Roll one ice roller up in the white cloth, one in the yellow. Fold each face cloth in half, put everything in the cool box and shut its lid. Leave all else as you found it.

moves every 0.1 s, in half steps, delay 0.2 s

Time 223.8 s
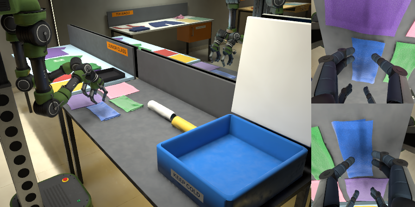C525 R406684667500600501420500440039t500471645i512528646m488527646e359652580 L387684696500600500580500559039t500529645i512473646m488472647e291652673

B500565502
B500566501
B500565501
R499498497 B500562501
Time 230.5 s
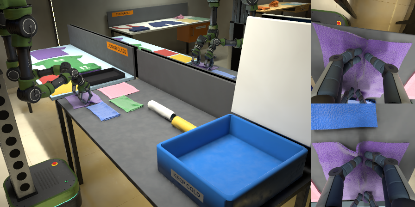C525 R373706709500600500419500441006t500488647i512511646m488510647e319651623 L352706744500600500580500560005t500511646i512490647m488488647e253652722

Ri500496500m500499499 L497506501t500499499i500501499m500506500
Ri500496500 L497506501m500507500
R500506500i500495500 Lm500507499
Ri500495500 Li500502499m500503499
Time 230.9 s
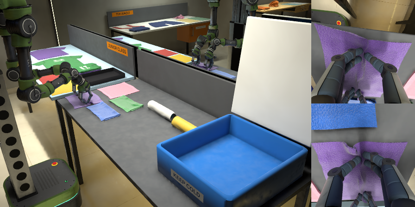C525 R373706709500600500419500441004t500486646i512506646m488508647e319651622 L352706744500600500580500560003t500512646i512492648m488491647e253652722

Rt500503499i500499500 L497506501502500501500t500488495i500509497m500509496
Rt500512495i500493497m500492497 Lt500479490i500516493m500515492
Rt500521489i500486492m500485493 Lt500473485i500521490m500520489
R499504497t500527485i500481489m500480490 Lt500476486i500520490
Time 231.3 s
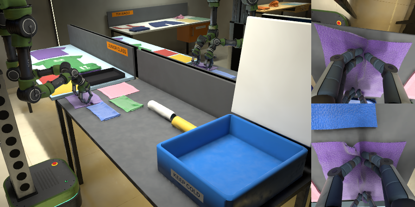C525 R373706709500600500419500441003t500486646i512504647m488508647e319651623 L352706744501600500580500559001t500511646i512492647m488494647e253652722

Rt500525486
R499504497
hold
R501506498
Ri500483491 L498506499
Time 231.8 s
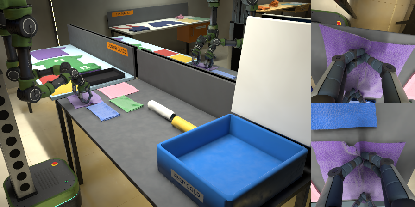C525 R373706709500600500419500441000t500489645i512503646m488506646e319651622 L352706744500600500580500560000t500504643i512495646m488497645e253652722

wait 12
R499496497 L497494501
R499486497 L497484501499500502500
R499472497 L498472499
R497462498497500501500 L498462499499500502500
R495454497 L495452497499500502500
